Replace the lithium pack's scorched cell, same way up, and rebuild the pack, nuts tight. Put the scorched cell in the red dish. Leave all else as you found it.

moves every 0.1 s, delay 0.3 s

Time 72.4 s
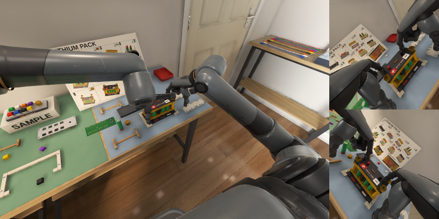C547 R515601364495600504425494566053t517499623i528593625m506544575r487540567e597594295 L483600344499600501528502404053t516501623i528407625m506456575r487460566e416522279

L495501521
L484501515
Ri499491501 L479502502
L479502491
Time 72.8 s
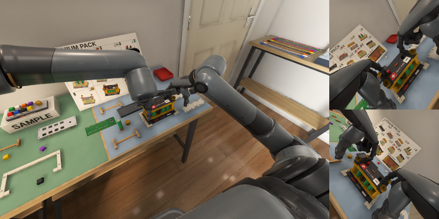C547 R515601364495600504426494566053t517499623i528594624m506544575r487540567e597594295 L483600349499600501528501404053t516501623i528408625m506456575r487460566e417523281

Ri499491502 L492502483
L506501481
L518501489i499504500
L525501500
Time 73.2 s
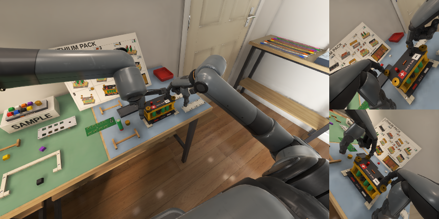C547 R515601364495600504425494566053t517499623i528593625m506544575r487540567e597594295 L476600348499600502528502404054t516501623i528405625m506456575r487460566e413523278

L519501513
L508501521i500498500
L494501520i500498500
Ri499491500 L484501515
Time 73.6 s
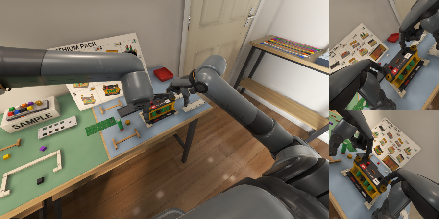C546 R515601364495600504426494567053t517499623i528593626m506544575r487540567e597594295 L482600345499600502528502404052t516501624i528409625m506456575r487460566e415522279

L480502502
L482502490
L493501483
L506501482i499504501
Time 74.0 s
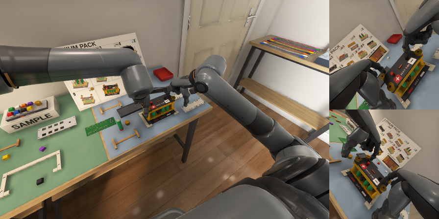C547 R515601364495600504425494566053t517499623i528593625m506544575r487540567e597594295 L479600352499600501528502404054t516501624i528406625m506456575r487460566e416524280

L518501489
L525501499i500503501
Ri499493501 L520501513i500499500
L508501522i500499500
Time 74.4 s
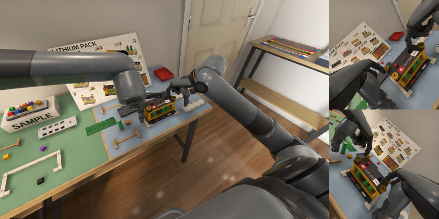C546 R515601365496600504426494567052t517499623i528592625m506544575r487540567e598594295 L477600345499600502529502404053t516501623i528408625m506456575r487460566e412522277

L494501520i500498499
Ri499491501 L484502514
L480502502
L482501491
